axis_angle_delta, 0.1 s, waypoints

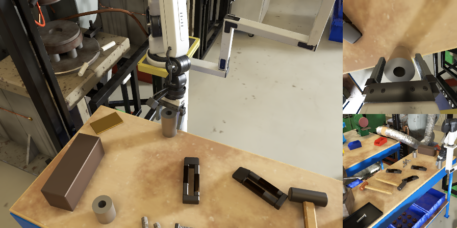R 379 139 57, 30 -4 -95, -15 -99 0, 68. Camera 950 411 726, -64 -29 -71, -40 91 -2

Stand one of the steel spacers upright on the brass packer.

position: 0.1 0.0 0.0; rotation: 0.40 0.05 -0.91 0.5
